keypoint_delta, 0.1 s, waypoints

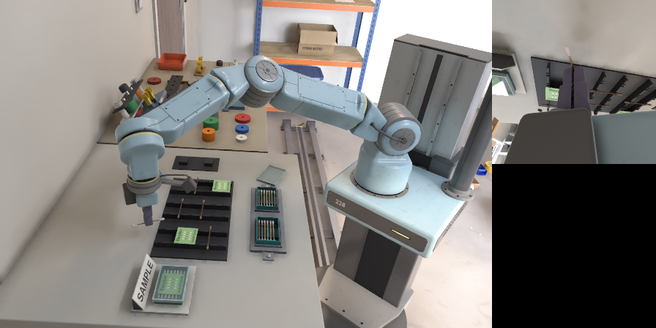R -185 589 674, 0 100 0, -39 0 92, 1. Camera 639, 3 54 84, 100 -5 0

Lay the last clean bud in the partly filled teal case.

R525496499500500505501500495
